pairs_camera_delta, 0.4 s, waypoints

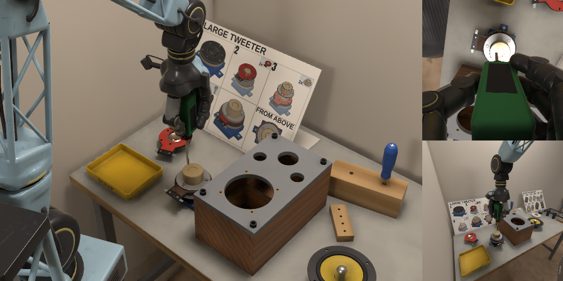R -61 -44 1391, 1 76 65, 49 -57 66, 36, tips 0 -23 177, 30 30 181, 0 36 179, -30 17 178. Camera 1125, -2 -76 -65

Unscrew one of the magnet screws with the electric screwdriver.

position x=-14 y=+38 z=+6 grip=-15 thumb thumb_x=+0 thumb_y=+20 thumb_z=-7 index index_x=+0 index_y=-15 index_z=-4 middle middle_x=+0 middle_y=-21 middle_z=-5 ring ring_x=+0 ring_y=+0 ring_z=+0
